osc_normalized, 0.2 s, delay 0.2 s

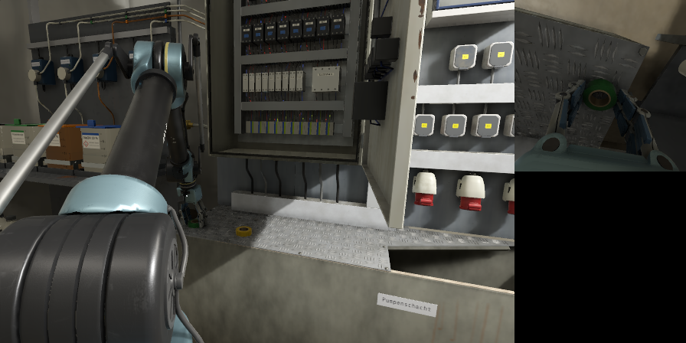R 527 880 547, 17 17 -97, -70 71 0, 64. Camera 291 -285 973, 40 90 -18, 91 -41 1

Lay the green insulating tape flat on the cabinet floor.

[-0.033, -0.033, 0.097, 0.000, 0.000, 0.000, 0.20]
